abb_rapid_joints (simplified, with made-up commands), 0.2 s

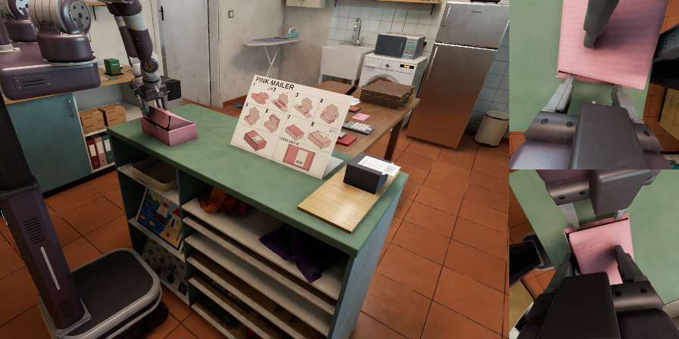R joints -30 28 76 55 60 11 -118, 398 47 105, 16 28 -95, 99 -4 15, 74. L joints 2 50 46 74 64 23 -153, 420 120 74, 1 -35 -94, -100 -1 0, 70. Torso joints 944. Base. Camera -202 -1117 551, 63 60 -50, 71 -71 4
T_ROB_R: MoveAbsJ [-29.8,28.0,76.1,54.6,60.3,10.7,-117.8], v10, fine, tool0;
T_ROB_R: g_MoveTo 73.6;
T_ROB_L: MoveAbsJ [1.7,49.6,45.6,74.1,63.5,23.3,-152.5], v10, fine, tool0;
T_ROB_L: g_MoveTo 69.8;
Set_torso [943.9];
Set_base [0.0,0.0,0.0];

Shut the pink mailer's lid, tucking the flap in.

T_ROB_R: MoveAbsJ [-29.1,33.0,69.7,56.8,56.8,13.5,-115.2], v150, fine, tool0;
T_ROB_R: g_MoveTo 77.3;
T_ROB_L: MoveAbsJ [1.1,50.9,45.8,73.1,63.9,22.1,-152.5], v30, fine, tool0;
Set_torso [942.8];
Set_base [0.0,0.1,0.0];
